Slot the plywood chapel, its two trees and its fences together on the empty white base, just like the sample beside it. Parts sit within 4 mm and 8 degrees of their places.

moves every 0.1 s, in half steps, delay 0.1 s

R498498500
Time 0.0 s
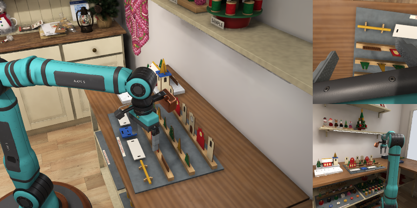C533 R485671450500600500438500579110

B504504500
B513512500
B524523500
R497496506 B533532500
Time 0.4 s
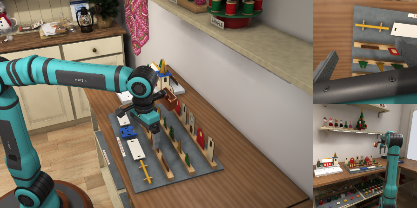C533 R486671455500600500438500579110

B537535500
B534533500
B527526500
B516515500
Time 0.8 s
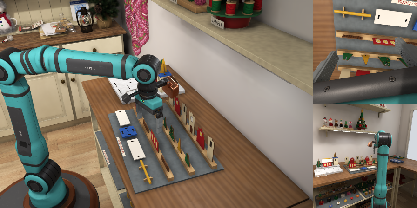C533 R489671476500600500438500579110

hold
hold
hold
hold
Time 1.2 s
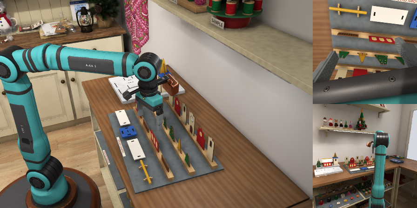C533 R489671478500600500438500579110

hold
hold
hold
R498492500500496500500
R500488498500492500491
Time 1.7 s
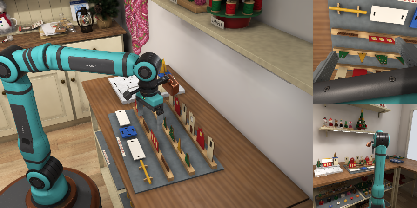C533 R489671479500600500438500579110

R505492494500484500500
R509504491500474500484
R511518489500466500500
R513528487500460500490
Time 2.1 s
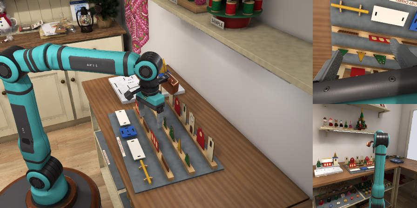C533 R490670478500600500433500575092

R515532485500456500500
R515536485500454500491
R515538485500456500500
R515538485500456498490
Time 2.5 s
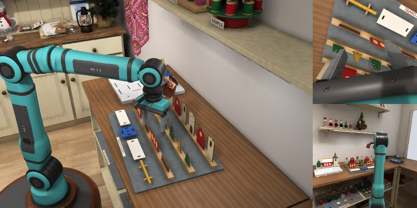C533 R493676475499600500415499553072

R515538485500456498500
R515538485500456500490
R515538485500456500500
R515538485500456500490
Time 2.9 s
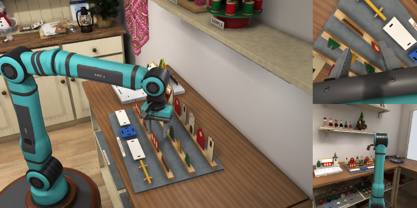C533 R496684473500600500404500527052

R515540485500456500500
R513540487500456500490
R515542485500456500500
R515544485500456498493
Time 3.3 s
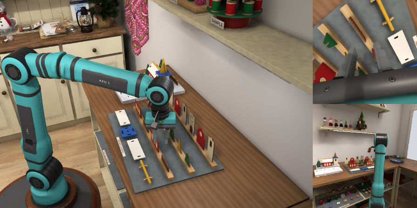C533 R500691470500600500400500500032

R515544487500460500500
R511544489500464500500
R507542493500476500500
R502536496500486498500
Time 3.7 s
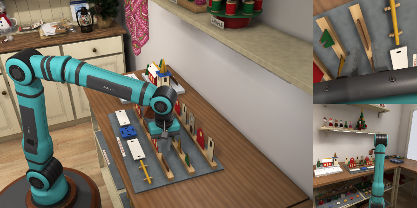C533 R503700468500600500403500475025

R500522498
hold
hold
hold
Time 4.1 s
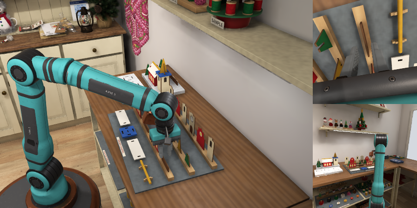C533 R503705467500600500405500469025

hold
hold
hold
R496494502
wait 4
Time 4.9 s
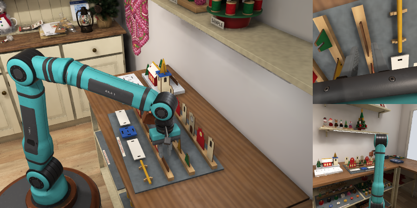C533 R503704467500600500405500469025

R496510500
R496526500500498502500
R496546500
R498558500
R498554500
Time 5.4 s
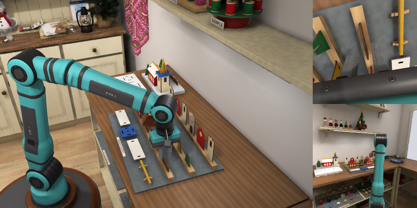C533 R503709467499600500405500468025

R498542502
R498522502
hold
hold
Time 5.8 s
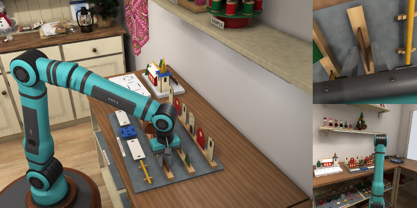C533 R503717467499600500405499468025

R498498500500500498475
hold
hold
hold
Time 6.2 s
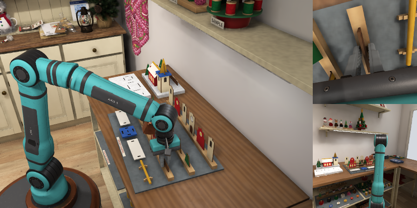C533 R503718467500600500405500468015

R496496500
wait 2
R496480500
R496462500
R493436505
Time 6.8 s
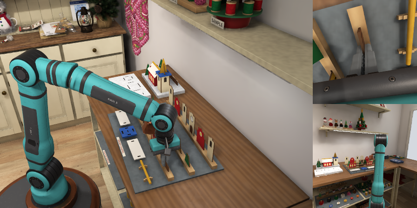C533 R503716467500600500405500468003

R487420513
R468414537
R448422563
R427444585
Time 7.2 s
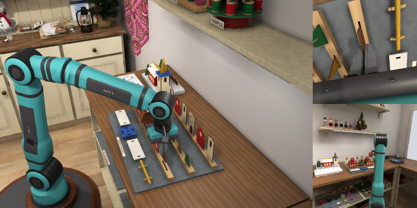C533 R500703471500600500405500468003

R418468599500498500500
R415488606
R419498611
R425502613
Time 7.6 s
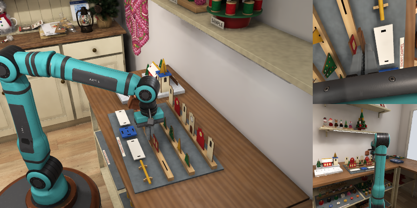C533 R486698488500600499405500467003

R430502618502498500500
R434502620
R438502623
R442502625502498500500
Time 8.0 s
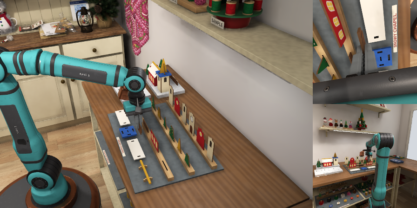C533 R474699509500600499406500467003

R443502627
R447502628
R449502628502498500500
R451502628
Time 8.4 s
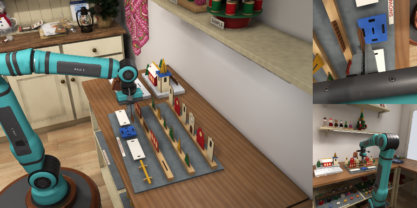C533 R465699532500600499406500466003

R453502628
R455502630502498500500
R457502630
R457502632502498500500
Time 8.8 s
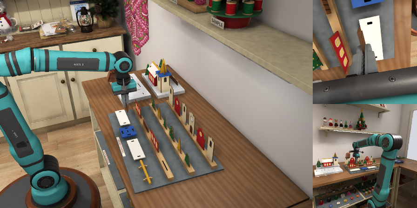C533 R457700554500600499406500465003

R459502631
R459502633502498502500
R461502633
R461502633502498500500
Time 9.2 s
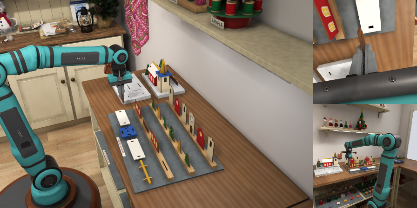C533 R450700574500600499407500464003

R463502633502498500500
R463504633502498500500
R465504633
R465504633502498500500
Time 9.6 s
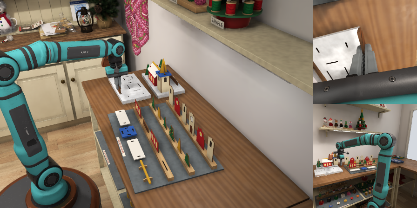C533 R443701601500600499407500463003

R465504633
R465506633502498500500
R467510629
R471516616502498500500
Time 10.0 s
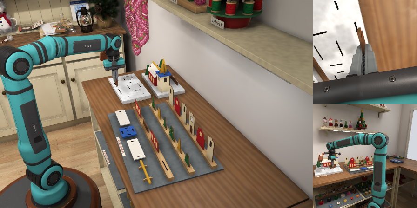C533 R438702621500600499407500463003

R477520594
R484524561
R493526529
R497518508
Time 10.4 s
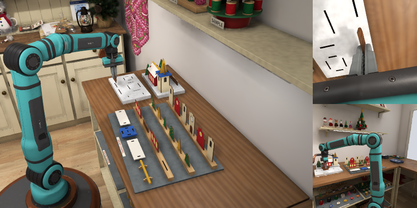C533 R433706639500600499408500462003

R500508500
hold
hold
hold
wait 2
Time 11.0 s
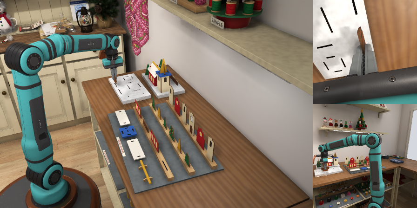C533 R433708640500600500408500462003

R502498496
hold
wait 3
R500502498
R502506498
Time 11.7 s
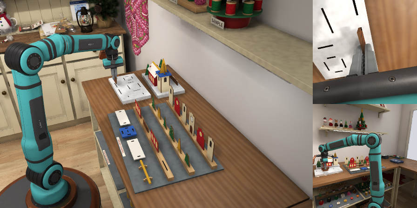C533 R433708640500600500408500462003

R502508498
R502510498
R500510498
R500510498
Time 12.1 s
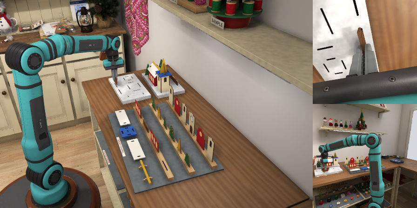C533 R434710640500600500408500462003

R500510498
R500510498
R500510498
R500508498
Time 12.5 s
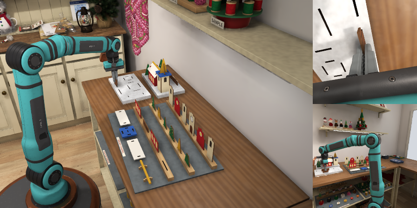C533 R434713640500600500408500462003

R498510498
R498510498
R498510498
R498510498
